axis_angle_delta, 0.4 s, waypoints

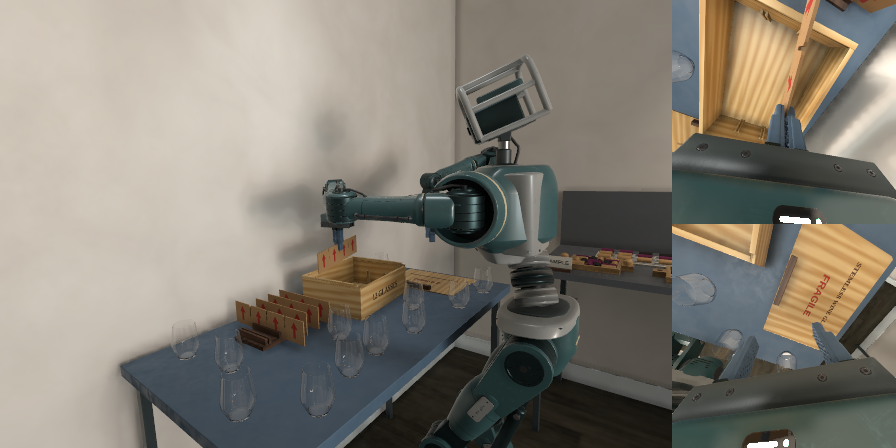R 346 -209 1007, 1 1 -100, 58 -82 0, 76. L 557 80 1001, 1 -3 -100, 98 21 0, 2. Base. Camera -281 1076 1281, 64 -75 -15, -77 -64 -4

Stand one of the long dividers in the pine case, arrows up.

right position: -0.7 -2.2 -2.4; rotation: 0.00 0.00 -1.00 13.6
left position: 0.1 -4.1 -1.4; rotation: -0.02 -0.04 -1.00 8.5; gripper: 0.0
base: 0.0 0.0 0.0
